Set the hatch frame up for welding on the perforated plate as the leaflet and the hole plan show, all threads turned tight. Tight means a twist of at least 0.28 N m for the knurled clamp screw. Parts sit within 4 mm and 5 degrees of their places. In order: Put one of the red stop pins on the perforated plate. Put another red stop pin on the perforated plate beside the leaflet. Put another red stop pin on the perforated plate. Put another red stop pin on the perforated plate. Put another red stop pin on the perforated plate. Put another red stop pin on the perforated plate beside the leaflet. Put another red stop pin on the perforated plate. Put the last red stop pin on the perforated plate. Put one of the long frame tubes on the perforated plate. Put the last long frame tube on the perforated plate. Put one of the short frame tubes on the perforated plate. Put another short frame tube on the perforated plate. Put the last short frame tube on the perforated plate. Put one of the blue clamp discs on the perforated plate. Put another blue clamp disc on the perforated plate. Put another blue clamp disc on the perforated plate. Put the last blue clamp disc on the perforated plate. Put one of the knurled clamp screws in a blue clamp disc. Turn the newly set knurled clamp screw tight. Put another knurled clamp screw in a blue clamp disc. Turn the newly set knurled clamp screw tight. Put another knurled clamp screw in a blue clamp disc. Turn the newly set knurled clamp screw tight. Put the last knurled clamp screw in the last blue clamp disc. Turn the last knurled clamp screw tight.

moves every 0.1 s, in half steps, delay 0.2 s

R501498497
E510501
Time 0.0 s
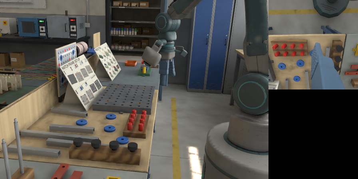C518 R530579511500600500458500409090e584460454

E535502
E567503
E593504
E598504
E580504
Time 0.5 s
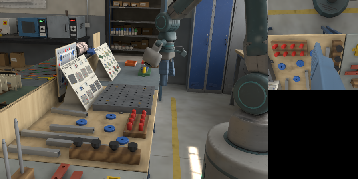C518 R530579511500600500458500409090e584460454

hold
hold
hold
hold
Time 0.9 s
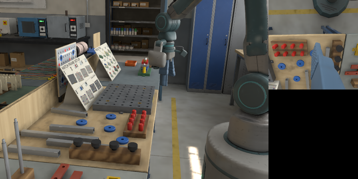C518 R530579511500600500458500409090e584460454

hold
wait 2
B501499500
B503493500
R502498499 B507485500
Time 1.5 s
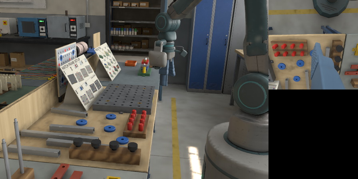C518 R530579511500600500458500409090e584460454

B511476500
B515468500
B519460500
B522453500
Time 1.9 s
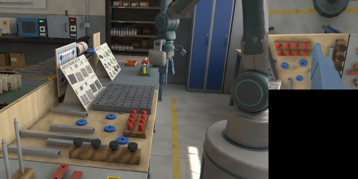C518 R530579520500600500458500409090e584460463

B525446500
B528441500
B530437500
B531434500
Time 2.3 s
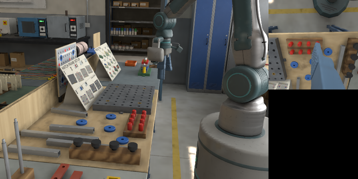C518 R530579543500600500458500409090e583460486

B532432500
B532431500
B532431500
B532433500
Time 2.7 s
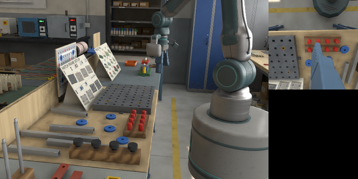C518 R530579573500600500458500409090e583460516

B531436500
B528440500
B526444501
B523450500
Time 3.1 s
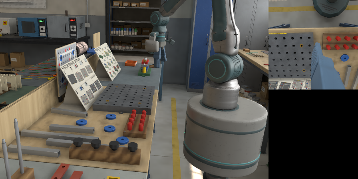C518 R529579598500600500458500409090e583460537

B520457500
B516465500
B513473500
B509482500
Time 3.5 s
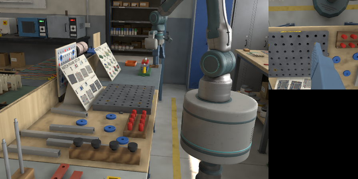C518 R529579621500600500458500409090e583460563

B504491500
hold
hold
hold
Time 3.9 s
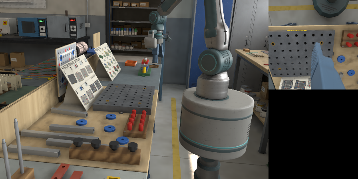C518 R529579626500600500458500409090e583460569

hold
hold
hold
R497488488500500500460
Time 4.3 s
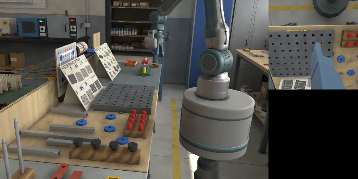C518 R529579626500600500458500409090e583460569

R489478476500500500460
R471476447500500500460
R456482419500500500460
R441490395500498500483
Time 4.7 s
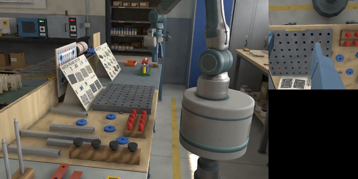C518 R527576622500600500458500409051e584460566

R433494383
R431498378
R431502377498498501500
R436520386
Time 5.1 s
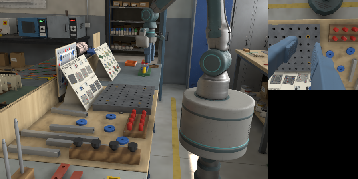C518 R514575600500600501459501409034e584459561

R441546397
R453576418497498503500
R465596437
R479608457498498501500
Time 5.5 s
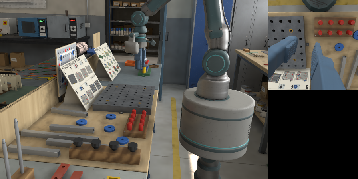C518 R502583580501600501460501409034e574461560

R487612471498498501500
R492614482
R496612486499498503500
R499608492
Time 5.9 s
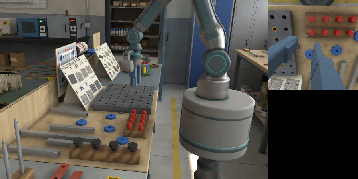C518 R498605573501600501461501408034e556467562

R500602496
R502584499
R504560498
R504528500
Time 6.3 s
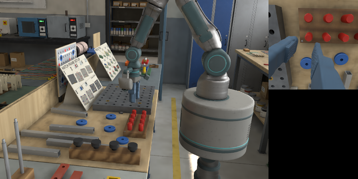C518 R497624571501600500461501408034e543474563

R504508500
hold
hold
hold
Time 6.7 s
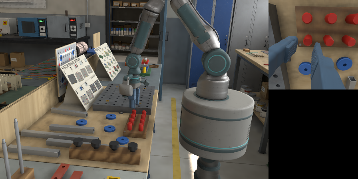C518 R497630571500600500461500408034e536479564

hold
hold
R503496501
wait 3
R506512498
R507528497
R507542497
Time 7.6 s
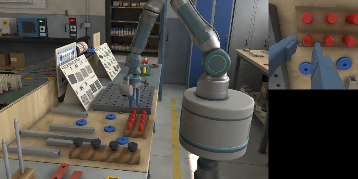C518 R497630571500600500461500408034e536479565

R504546500
R503540503
R504528505500500500478
R504512505
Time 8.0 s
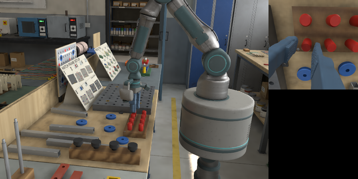C518 R498637571500600500461500408034e530483565

hold
hold
hold
hold
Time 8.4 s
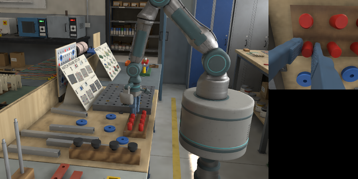C518 R498641572500600500461500408022e527486566

R500494500
R500476500
R500452500
R502424506
R502410514
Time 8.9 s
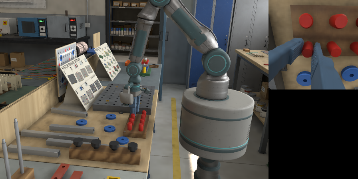C518 R498639572500600500461500408022e530483566

R504408542
R506420571
R506444604
R507468622500500500500
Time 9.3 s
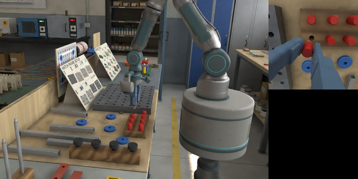C518 R499622577500600500461500408022e545473568

R508488635
R511496641
R510498641
R511498641
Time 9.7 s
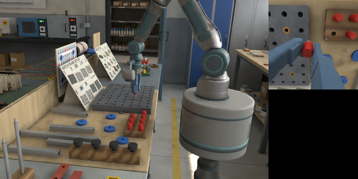C518 R500616601499600499462499408022e549474580

R509498641
R509500641
R509500641
R511500641
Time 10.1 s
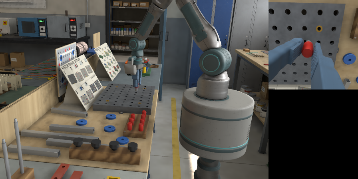C518 R501616629500600499462499408022e549479594

R511500641
R509500641
R508500640
R508500640
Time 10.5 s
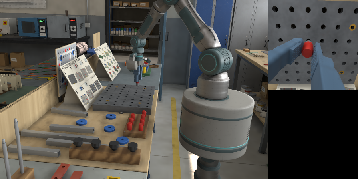C518 R503616658500600499462499408022e550487608

R509506637
R507514631
R506536614
R505552591
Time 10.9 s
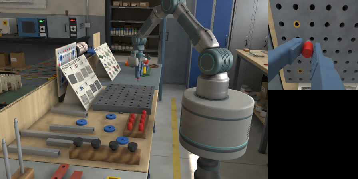C518 R505617685500600499462499408022e550501623

R503560555
R501550523
R502530504
hold
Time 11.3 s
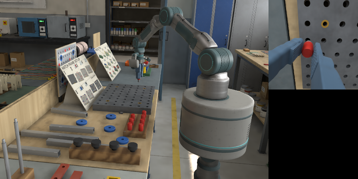C518 R506627702500600499462499408022e549515632

R501498497
hold
hold
hold
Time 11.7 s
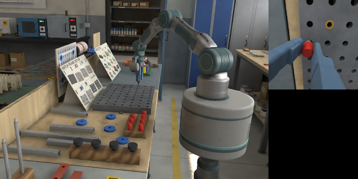C518 R506630702500600500461500408022e549515632

R500496496
R500496494
R500496494
hold
hold
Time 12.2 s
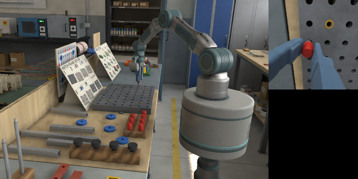C518 R505630702500600500461500408022e548515632

R498502496
R497510497
R497520497
R499524498
R501526497
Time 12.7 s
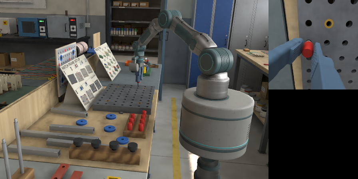C518 R505631702500600500461500408022e548517633

R503524497
R502514495
hold
R500498496
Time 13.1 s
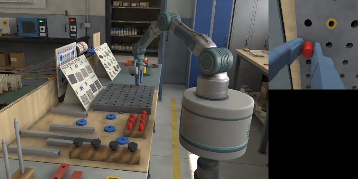C518 R505637702500600500462500408022e547520634

R500498496498500501500
hold
hold
hold
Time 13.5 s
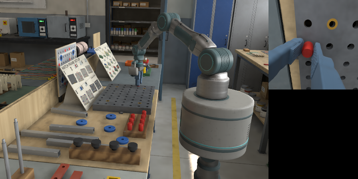C518 R505637702500600500462500408022e547520634

R500498496500500500510
R500498496500500500509
hold
hold
hold
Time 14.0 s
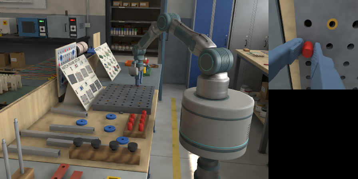C518 R505638701500600500461500408031e547520634

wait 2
R500494496
R500480496
R500460496
R502448488
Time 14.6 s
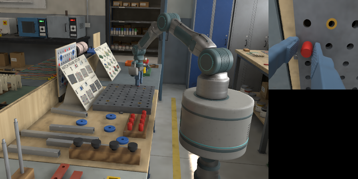C518 R505637701500600500461500408031e547519634

R504450472
R504460442500500500503
R506472404
R507482371
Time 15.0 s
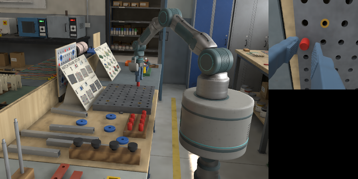C518 R505628696499600500461500408032e548510629

R509490355
R510494351
R510498351
R510498351
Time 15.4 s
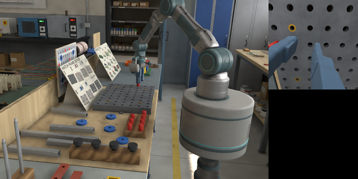C518 R506626670499600501461500408034e549494616

R509498349
R509496349
R507498350
R509498349
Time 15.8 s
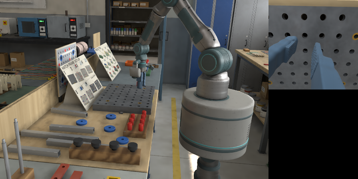C518 R508626640499600501461500408034e548484601

R509498349
R509498349
R508498352
R508498352
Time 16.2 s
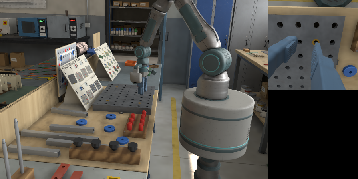C518 R510626611499600501461500408034e547477586

R508498354
R510502362499498498500
R508506378
R504510410
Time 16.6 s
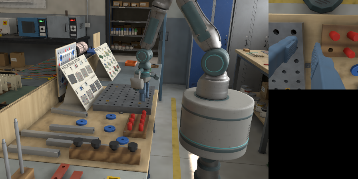C518 R511626585500600501461501408034e546474574

R502516447496500502500
R500516478
hold
hold
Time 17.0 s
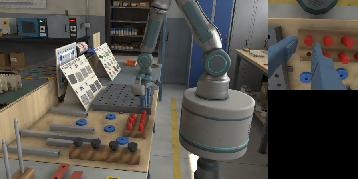C518 R512629569500600501462501407034e542475564

hold
hold
hold
R503498501
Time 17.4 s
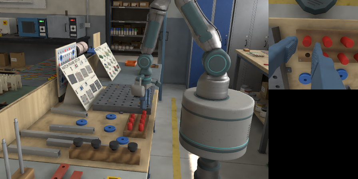C518 R512629569500600500462500407034e542475564

R503500503
hold
hold
hold
R501512502
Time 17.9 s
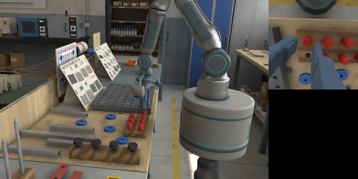C518 R512630569500600500462500407034e541475564

R501528502
R501542502
R500546500
R503538501
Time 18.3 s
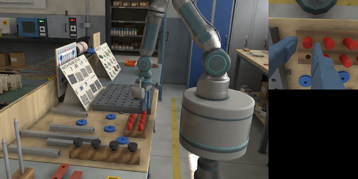C518 R512634570500600500462500407034e538477565

R503526503501500502478
R504512505
hold
R503498501500500500500
